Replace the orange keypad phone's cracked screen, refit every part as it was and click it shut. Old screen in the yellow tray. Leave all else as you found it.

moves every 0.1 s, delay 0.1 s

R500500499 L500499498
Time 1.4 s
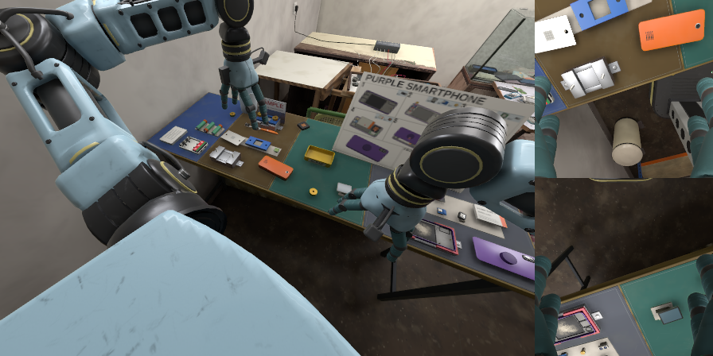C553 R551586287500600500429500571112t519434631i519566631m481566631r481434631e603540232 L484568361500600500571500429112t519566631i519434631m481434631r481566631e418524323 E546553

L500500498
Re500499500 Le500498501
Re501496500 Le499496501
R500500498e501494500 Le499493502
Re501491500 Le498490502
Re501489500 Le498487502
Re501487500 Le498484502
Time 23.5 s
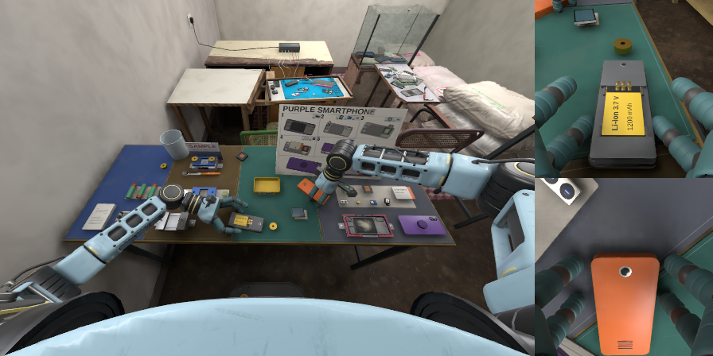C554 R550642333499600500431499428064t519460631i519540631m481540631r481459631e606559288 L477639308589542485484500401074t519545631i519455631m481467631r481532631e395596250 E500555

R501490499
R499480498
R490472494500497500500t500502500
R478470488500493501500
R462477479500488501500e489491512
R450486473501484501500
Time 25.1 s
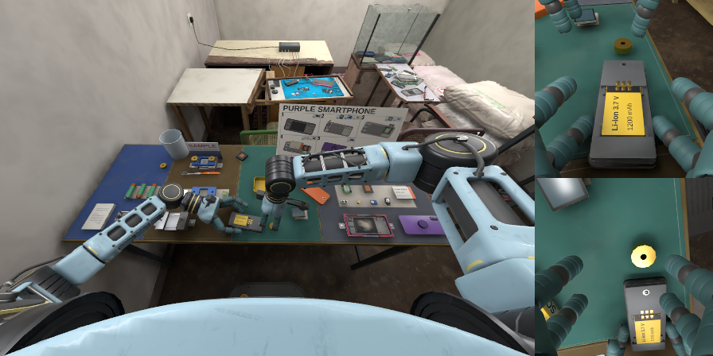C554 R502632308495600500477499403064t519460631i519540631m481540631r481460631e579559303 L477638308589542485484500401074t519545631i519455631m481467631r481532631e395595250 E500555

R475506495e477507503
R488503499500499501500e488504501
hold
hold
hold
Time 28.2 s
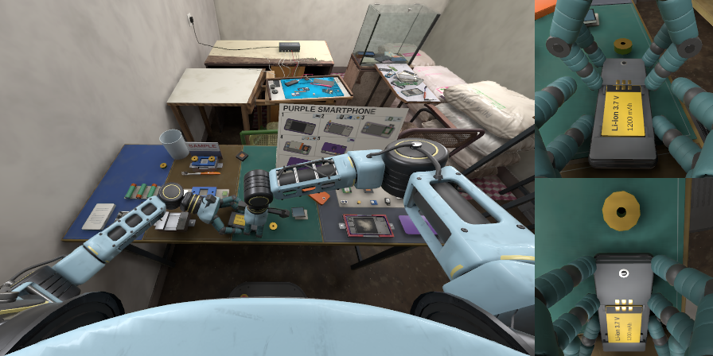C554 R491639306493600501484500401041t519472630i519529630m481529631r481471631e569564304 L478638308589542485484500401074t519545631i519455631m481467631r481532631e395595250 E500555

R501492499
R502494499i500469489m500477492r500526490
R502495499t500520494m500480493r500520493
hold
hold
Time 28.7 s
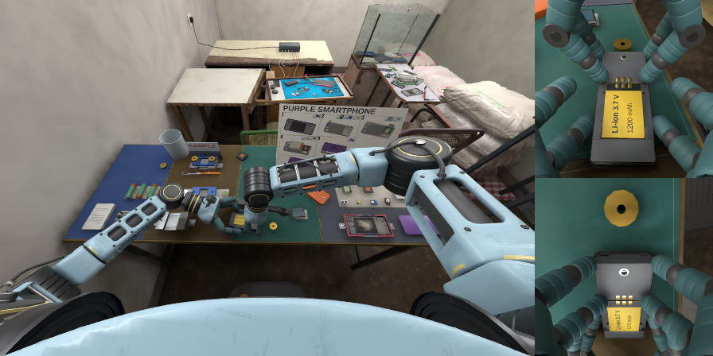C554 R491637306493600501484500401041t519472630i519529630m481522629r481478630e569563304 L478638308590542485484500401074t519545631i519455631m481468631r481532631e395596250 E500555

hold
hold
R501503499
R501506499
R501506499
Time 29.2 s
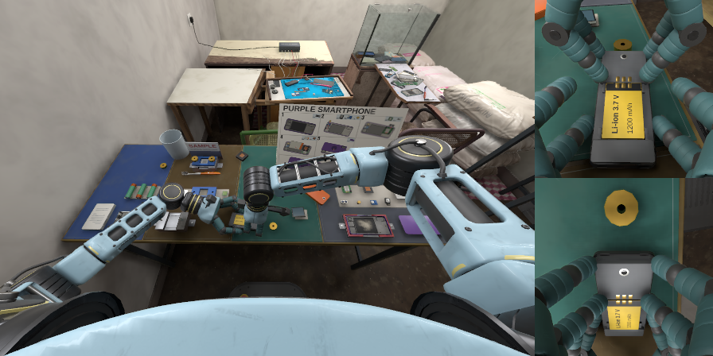C554 R491637306493600501484500401041t519472630i519529631m481522630r481478630e569563305 L478638308590542485484500401074t519545631i519455631m481467631r481532631e395596250 E500555

hold
Rt500517495i500472489m500476490r500523490
Rt500487506i500518507m500516506r500484506
Rt500486506
Rt500487504
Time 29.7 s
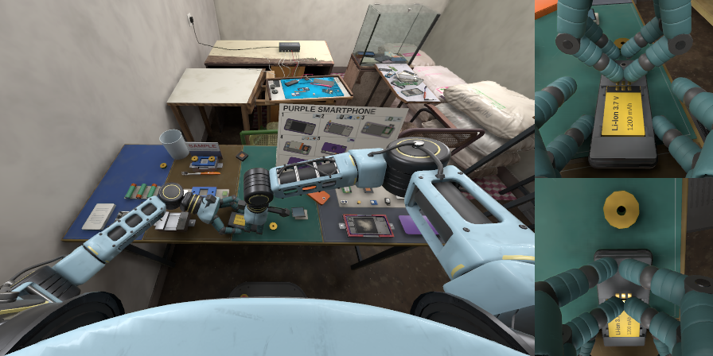C554 R491638306493600501484500401010t519483629i519509626m481511627r481488627e569564304 L477638308589542485484500401074t519545631i519455631m481467631r481532631e395595250 E500555

Rr500491502
R501500499t500495501
Rr500495500
Rt500499500r500495501
Rt500501500
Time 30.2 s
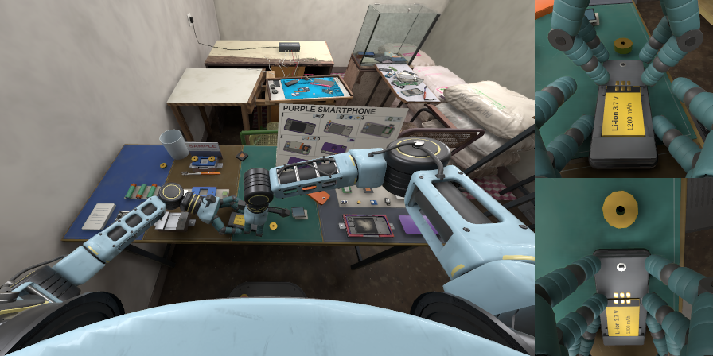C554 R491638305493600501484500401034t519474631i519524631m481524631r481476631e569563304 L477638308589542485484500401074t519545631i519455631m481467631r481532631e395595250 E500555

Rr500499500
Rt500498500i500503500m500503500r500498500
Rt500489500i500512500m500512500r500490500
hold
hold
hold
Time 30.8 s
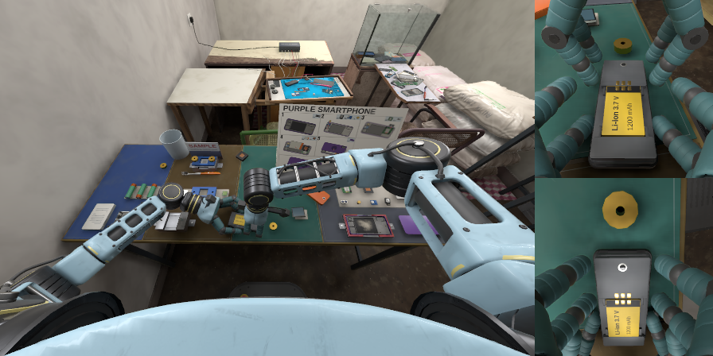C554 R491638305493600501484500401052t519465631i519534631m481534631r481466631e569564304 L477638308589542485484500401074t519545631i519455631m481467631r481532631e395595250 E500555

hold
hold
R501499499
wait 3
R501501500
R501505500
R501508500
R500510500500500499500
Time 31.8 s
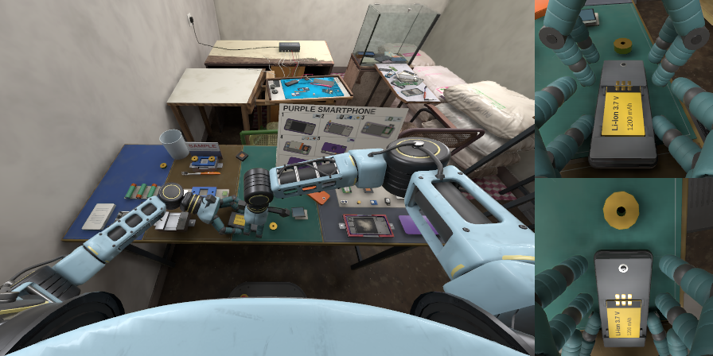C554 R492639306493600501484500401056t519464631i519536631m481536631r481464631e569564304 L477638308589542485484500401074t519545631i519455631m481467631r481532631e395595250 E500555

R500508500
hold
hold
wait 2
Rt500508500i500492500m500492500r500508500
Rt500504499i500494499m500494499r500506499
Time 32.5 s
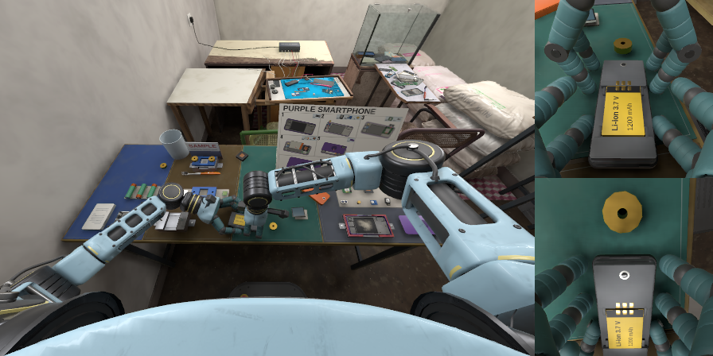C554 R491641306494600501484500401056t519464631i519536631m481536631r481464631e568565304 L477638308589542485484500401074t519545631i519455631m481467631r481532631e395595250 E500555

Rt500501500i500499500m500499500r500501500
Rt500504499i500494499m500494499r500506499
Rt500507500i500491499m500491499r500510499
hold
Rm500491499
Rt500505499i500490498m500490498r500509498
Rt500506499i500489498m500489498r500510498
Rt500507499i500488498m500487498r500512498
Rt500508498i500487497m500486497r500513497
Rt500509498i500485497m500485497r500515497
R501499499t500510497i500484496m500484496r500516496
Rt500511498i500483496m500482496r500517496
Ri500481495m500481495r500519495
R501499499t500512497i500480495m500480495r500520495
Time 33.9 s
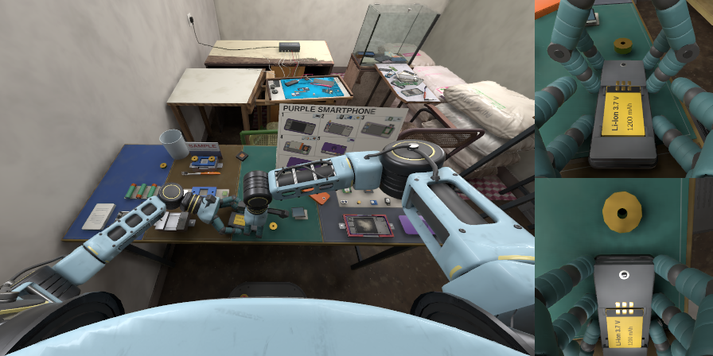C554 R491641306494600501484500401043t519471630i519530631m481530631r481470631e568565304 L477638308589542485484500401074t519545631i519455631m481467631r481532631e395595250 E500555

Rt500513497i500479495m500479494r500521494
R501499499i500478494m500477494r500522494
Rt500514497i500477494r500523493
Rt500515496i500476493m500475493r500524492
Rt500516496i500475492m500475492r500526492
Rt500517495i500474491m500473491r500527491
Ri500472491m500472491r500528491
Rt500518495i500471490m500471490r500529490
Rt500519494i500470489m500470489r500530489
Rt500520494i500469488m500469488r500531488 Li500499500m500487500r500512500
Ri500467488m500467488r500532488 Lm500485500r500515500
Rt500521493i500466487m500466487r500533487 Lm500485500r500515500
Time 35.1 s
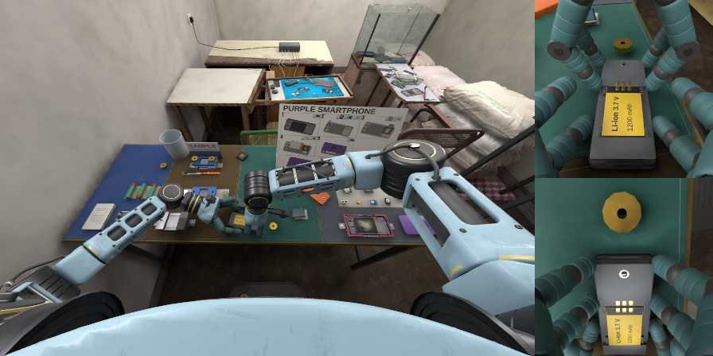C554 R492641306494600501484500401041t519472630i519529631m481529630r481472631e568565304 L477638308589542485484500401074t519545631i519455631m481464631r481535631e395595250 E500555

Rt500522493i500465486m500465486r500534486 Lm500488499r500513499
Rt500523492i500464485r500535485 Lm500497500r500504500
Ri500463484m500463484r500537484 Lm500501500r500500501
Rt500524491i500462483 Lr500497500
Lr500498500
hold
Lm500501500
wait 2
L493500501
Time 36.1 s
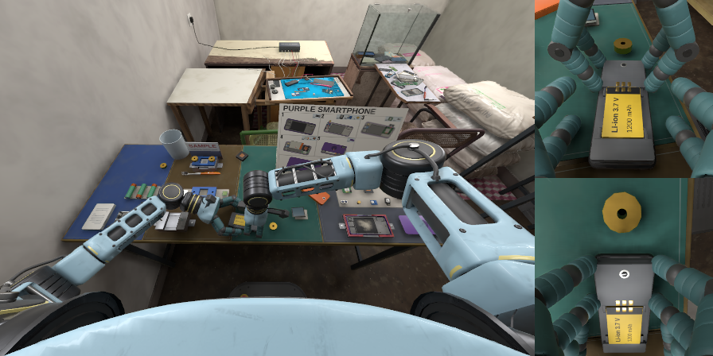C554 R492641306494600501484500401041t519472630i519529631m481529630r481472631e568565304 L477638308589542485484500401075t519545631i519454631m481454631r481546631e395595250 E500555

L486501503500501500500
L485501503
hold
Lm500501500
Lr500499500
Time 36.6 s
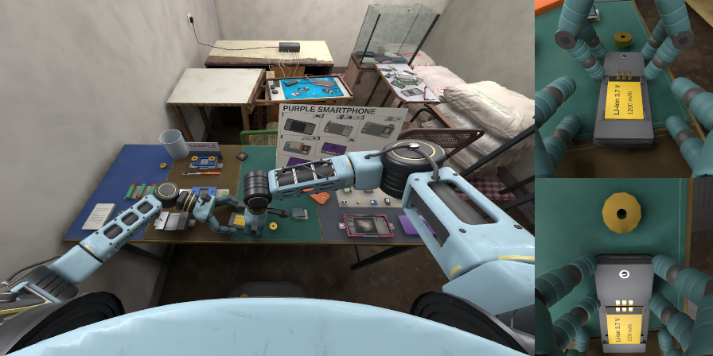C554 R492641306494600501484500401041t519472630i519529631m481529630r481472631e568565304 L473639309589542485483500401075t519545631i519454631m481454631r481546631e395595250 E500555

Lr500499501
Lm500502500
Lm500515500r500485500
Lm500512501
Lm500515499
Rt499524492m501462483r501537483 Lm500515498
Lm500515498r500494500
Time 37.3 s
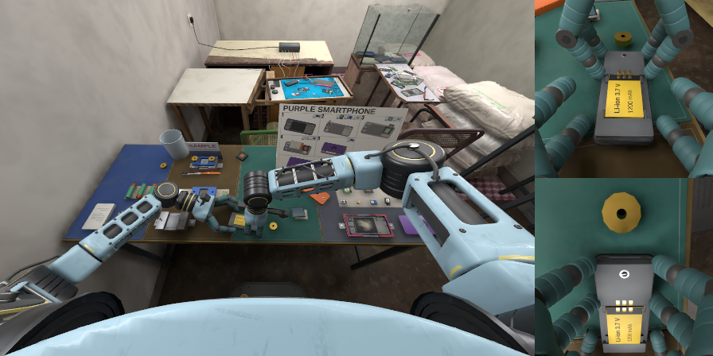C554 R492641306494600501484500401041t519472630i519529631m481529630r481472631e568565304 L473639309589542484483500401075t519545631i519454631m481464631r481536631e395595250 E500555

Lm500515497
Lm500515497
hold
Lr500493499
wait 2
Rt500512497i500479494m500479494r500520494
Rt500499500i500499500m500501500r500500499
R501499500t500498500i500502500m500502500r500498500
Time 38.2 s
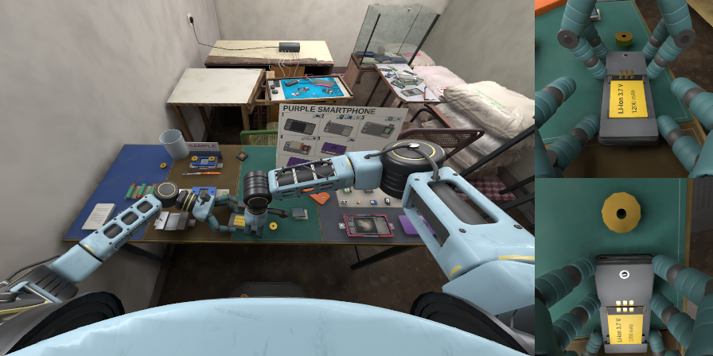C554 R492641306494600501484500401042t518472630i519529631m481530631r481472630e568565304 L473639309589542485483500401075t519545631i519454631m481472631r481537631e395595250 E500555

Rt500496500i500504500m500503500r500496500 Lm500512497
Rt500490500i500510500m500509500r500489500
Rt500476501i500524500m500523500r500477501
Rt500469501i500531500m500532500r500468501
Rt500478501i500524500m500524500r500477501
